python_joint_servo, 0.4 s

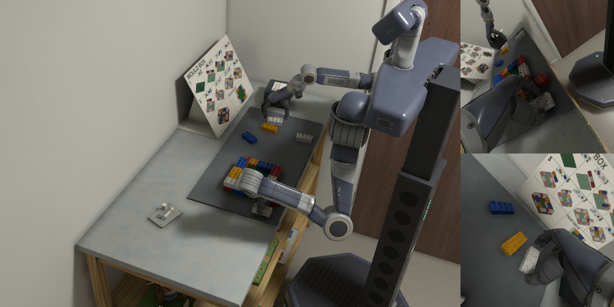R joints 58 53 -86 92 48 -57 8, 539 -196 50, 1 0 -100, 91 41 0, 71, tips 15 4 124, 24 90 125, 6 90 125, -10 40 66, -22 39 60. L joints 106 22 -75 105 62 -113 -87, 298 305 34, -1 0 -100, -23 97 0, 26, tips 15 -26 124, 24 -67 125, 6 -67 125, -10 -40 64, -21 -40 57. Torso joints 604. Base. Camera -300 1441 1269, 43 -66 -62, -83 -56 3
right.servo_j([1.009, 0.925, -1.494, 1.600, 0.834, -1.003, 0.143])
right.gripper.move(0.071)
right.move_thumb(0.015, 0.004, 0.124)
right.move_index(0.024, 0.090, 0.125)
right.move_middle(0.006, 0.090, 0.125)
right.move_ring(-0.010, 0.040, 0.066)
right.move_little(-0.022, 0.039, 0.060)
left.servo_j([1.852, 0.391, -1.301, 1.827, 1.089, -1.965, -1.519])
left.gripper.move(0.026)
left.move_thumb(0.015, -0.026, 0.124)
left.move_index(0.024, -0.067, 0.125)
left.move_middle(0.006, -0.067, 0.125)
left.move_ring(-0.010, -0.040, 0.064)
left.move_little(-0.021, -0.040, 0.057)
torso.move(0.604)
base.move(0.000, 0.000, 0.000)

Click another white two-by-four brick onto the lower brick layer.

right.servo_j([1.008, 0.926, -1.493, 1.600, 0.835, -1.004, 0.143])
right.move_thumb(0.015, 0.003, 0.124)
right.move_index(0.024, 0.089, 0.125)
right.move_little(-0.021, 0.039, 0.060)
left.servo_j([1.674, 0.530, -1.179, 1.918, 1.274, -1.988, -1.284])
left.gripper.move(0.011)
left.move_thumb(0.018, -0.054, 0.114)
left.move_index(0.022, -0.054, 0.121)
left.move_middle(0.005, -0.053, 0.120)
left.move_ring(-0.010, -0.040, 0.059)
left.move_little(-0.021, -0.040, 0.054)
